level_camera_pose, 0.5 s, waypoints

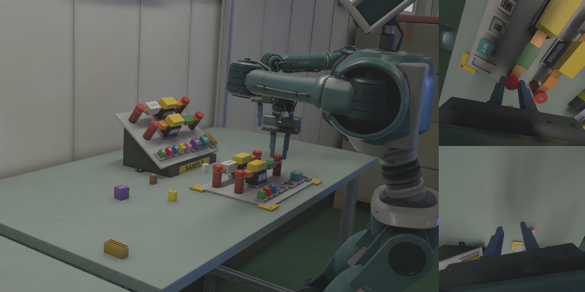R 187 353 1815, 0 100 0, 97 0 -26, 36. L 209 405 1592, -1 100 -1, -96 -1 28, 27. Base. Camera 480, 2 24 97, 100 -7 0
R547588704500600500597500474036 L552601648499600499404499528027 B500500500

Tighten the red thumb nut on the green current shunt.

L553601648499600499404499528037
